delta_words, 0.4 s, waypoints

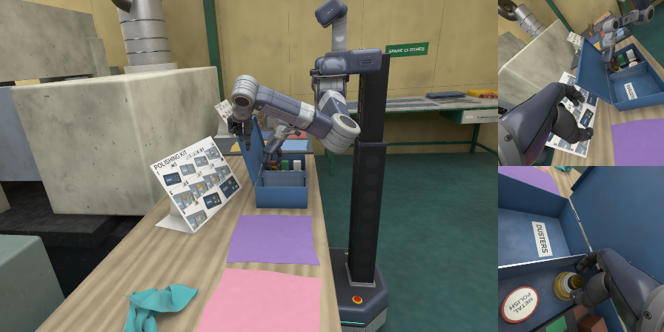R 86 514 1335, 0 100 1, -82 1 -58, 43, tips 15 18 124, 24 76 125, 6 76 125, -10 41 66, -22 39 60. L -32 267 949, -3 98 17, 19 18 -97, 55, tips 15 -12 124, 24 -82 125, 6 -82 125, -10 -40 66, -21 -40 60. Base. Camera 603, -3 35 94, 100 8 0

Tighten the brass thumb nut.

R right 1 ccw 29 open 1t501500500i500500500r500500500l500500500 L right 0 tipaway 0 open 1t500501500i500500500m500501500r500500500l500500500 B500500500
